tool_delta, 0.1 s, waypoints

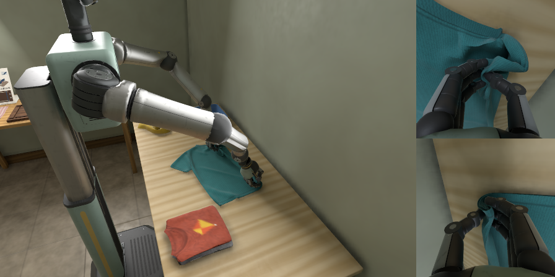R 249 861 871, 46 87 17, -77 48 -41, 3, tips 0 -9 144, 23 8 145, 0 12 147, -23 8 146. L 50 863 1159, 25 96 9, 86 -26 44, 1, tips 0 6 143, 23 -5 144, 0 -13 147, -23 -5 144. Base. Camera 897, 0 57 82, 100 0 0

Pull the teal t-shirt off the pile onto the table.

R500501499494499500510t500491501i500507500m500503499r500507500 L500500500498500500499t500493497i500500500m500509497r500500499 B500500500
